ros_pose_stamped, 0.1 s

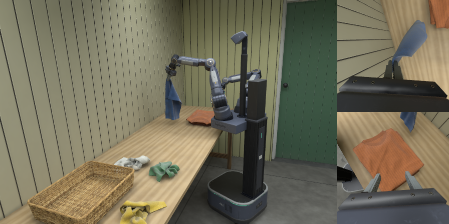R 431 -188 1008, 17 57 -81, 99 -10 14, 69. L 585 315 1276, 53 0 -85, -85 0 -53, 3. Base. Camera -1191 1773 1612, 75 -61 -28, -64 -77 -5
right_pose: {position: {x: 0.4312, y: -0.1884, z: 1.0083}, orientation: {x: -0.689, y: -0.654, z: -0.271, w: 0.154}}
right_gripper: {position: 0.0694}
left_pose: {position: {x: 0.5853, y: 0.3149, z: 1.2762}, orientation: {x: -0.679, y: 0.682, z: -0.193, w: 0.194}}
left_gripper: {position: 0.0028}
base: {forward: 0.0000, left: 0.0000, turn_left: 0.000}

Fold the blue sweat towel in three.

right_pose: {position: {x: 0.4304, y: -0.1893, z: 1.0084}, orientation: {x: -0.689, y: -0.654, z: -0.270, w: 0.153}}
right_gripper: {position: 0.0699}
left_pose: {position: {x: 0.5843, y: 0.3138, z: 1.2771}, orientation: {x: -0.679, y: 0.681, z: -0.194, w: 0.194}}
left_gripper: {position: 0.0000}
base: {forward: -0.0058, left: 0.0490, turn_left: 0.079}
